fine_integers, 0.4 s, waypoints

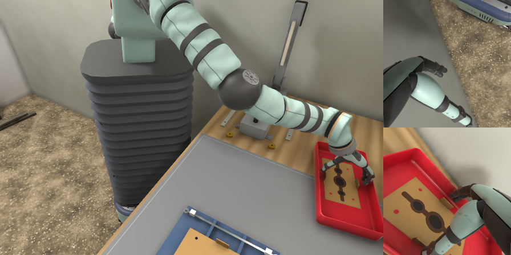R 546 -507 793, 0 2 -100, 88 -48 -1, 81, tips 13 -17 100, 18 95 101, 3 95 102. L -102 383 500, -68 30 -67, -70 -1 71, 81, tips 13 10 103, 18 -89 104, 3 -89 105. Base. Camera -2 -906 1366, 15 75 -64, 98 -17 3
54555,-50741,79289,-26833,-15977,-124,8060,1258,-1650,9971,1774,9481,10084,331,9539,10176,-10222,38269,50036,17156,-19431,-10535,8060,1272,1028,10333,1780,-8899,10427,345,-8949,10526,0,0,0

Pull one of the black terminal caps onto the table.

54535,-50713,83828,-26821,-15976,-126,8060,1265,-1731,9948,1781,9464,10092,335,9545,10169,-10236,38263,50040,17157,-19435,-10524,8060,1268,1027,10333,1784,-8897,10428,344,-8946,10526,13,3,1
